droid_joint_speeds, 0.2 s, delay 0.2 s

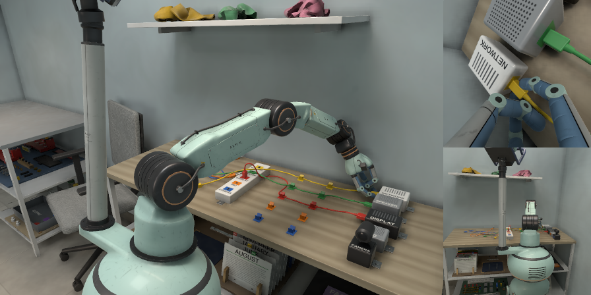R joints 16 63 45 -41 60 -88, 626 -345 31, -2 -62 -79, -5 79 -62, 21, tips 0 27 99, 12 5 146, -14 4 146. Torso joints 228. Base. Camera -485 -518 622, 73 57 -37, 60 -80 -3

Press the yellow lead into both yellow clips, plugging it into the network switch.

[0.00, 0.00, 0.00, 0.00, 0.00, 0.00, 0.72, 0.000, 0.000, 0.000, 0.000, 0.000, 0.000, -0.004, 0.005, 0.000, 0.000, 0.000, 0.000, 0.00]
